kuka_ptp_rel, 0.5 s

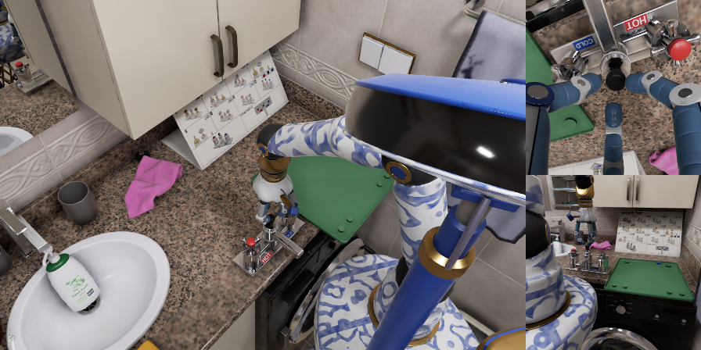R joints -64 13 -29 118 8 51 -43, 356 230 144, 0 0 -100, 29 96 0, 27, tips 0 -22 146, 18 11 146, -19 11 146. Torso joints 569. Base. Camera -260 428 1071, 61 -17 -77, -26 -97 1

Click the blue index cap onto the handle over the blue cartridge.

PTP_REL {A1 13.78, A2 5.74, A3 1.87, A4 -8.16, A5 2.41, A6 2.61, A7 -32.59}
GRIP(26.4)
SET_thumb({thumb_x 0.0, thumb_y -3.0, thumb_z 1.8})
SET_index({index_x 5.4, index_y 2.7, index_z 2.1})
SET_middle({middle_x -5.2, middle_y 3.1, middle_z 2.2})
